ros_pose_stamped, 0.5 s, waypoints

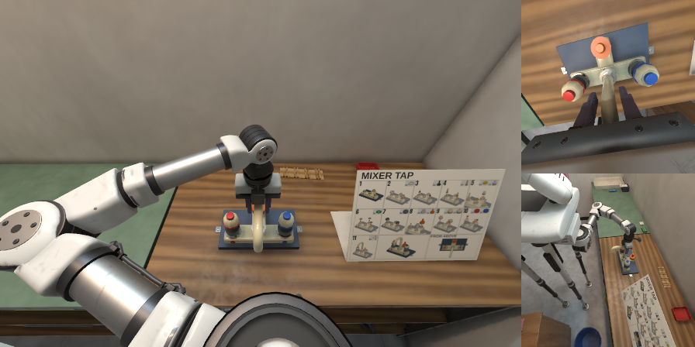R 571 86 982, 0 0 -100, 21 -98 0, 39. Base. Head 11 45. Camera 250 16 1446, 70 14 -70, 20 -98 0
pose: {position: {x: 0.5712, y: 0.0865, z: 0.9819}, orientation: {x: 0.995, y: 0.103, z: 0.000, w: 0.001}}
gripper: {position: 0.0389}
base: {forward: 0.0000, left: 0.0000, turn_left: 0.000}
head: {pan: 0.197, tilt: 0.779}

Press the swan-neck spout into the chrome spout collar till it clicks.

pose: {position: {x: 0.5711, y: 0.0862, z: 0.9751}, orientation: {x: 0.995, y: 0.103, z: -0.001, w: 0.001}}
gripper: {position: 0.0000}
head: {pan: 0.200, tilt: 0.778}
